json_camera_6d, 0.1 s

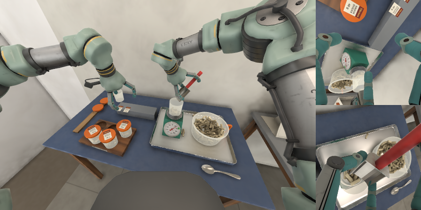R 141 -98 570, 52 37 77, 54 57 -63, 89, tips 0 -11 147, 68 41 144, -54 42 145. L -171 -33 502, 6 57 82, -71 -55 43, 97, tips 0 56 147, 49 -28 147, -49 -28 147. Base. Head 0 40. Camera 1368, 0 -76 -65
{"right": {"position": [0.141, -0.098, 0.570], "rotation": [0.667, -0.739, -0.097, 0.536, 0.565, -0.627], "gripper": 0.089, "thumb": [0.000, -0.011, 0.147], "index": [0.068, 0.041, 0.144], "middle": [-0.054, 0.042, 0.145]}, "left": {"position": [-0.171, -0.033, 0.502], "rotation": [-0.699, 0.611, -0.371, -0.712, -0.553, 0.432], "gripper": 0.097, "thumb": [0.000, 0.056, 0.147], "index": [0.049, -0.028, 0.147], "middle": [-0.049, -0.028, 0.147]}, "base": [0.000, 0.000, 0.000], "head": [0.000, 0.699]}

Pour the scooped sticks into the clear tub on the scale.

{"right": {"position": [0.159, -0.115, 0.551], "rotation": [0.669, -0.736, -0.101, 0.529, 0.567, -0.632], "gripper": 0.074, "thumb": [0.000, 0.012, 0.133], "index": [0.066, 0.031, 0.146], "middle": [-0.048, 0.021, 0.147]}, "left": {"position": [-0.171, -0.033, 0.502], "rotation": [-0.700, 0.610, -0.371, -0.712, -0.554, 0.432], "gripper": 0.097, "thumb": [0.000, 0.057, 0.147], "index": [0.049, -0.028, 0.147], "middle": [-0.049, -0.028, 0.147]}, "base": [0.000, 0.000, 0.000], "head": [0.001, 0.699]}
